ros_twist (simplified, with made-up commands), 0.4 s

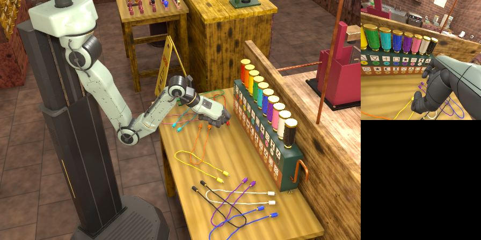R 499 279 293, -9 28 -96, 94 33 1, 29, tips 22 22 131, 22 87 131, 8 53 89, -13 48 80. Base. Camera 1251 -811 1331, -52 60 -61, 78 62 -6

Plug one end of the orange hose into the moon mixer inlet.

twist: {linear: {x: -0.185, y: -0.055, z: -0.097}, angular: {x: 0.32, y: 0.15, z: 0.40}}
gripper: {position: 0.014}
thumb: {thumb_x: 0.000, thumb_y: 0.019, thumb_z: 0.001}
index: {index_x: 0.000, index_y: -0.011, index_z: 0.000}
middle: {middle_x: 0.000, middle_y: 0.000, middle_z: 0.000}
ring: {ring_x: 0.000, ring_y: 0.000, ring_z: 0.000}
cmd_vel: {linear: {x: 0.000, y: 0.000}, angular: {z: 0.000}}
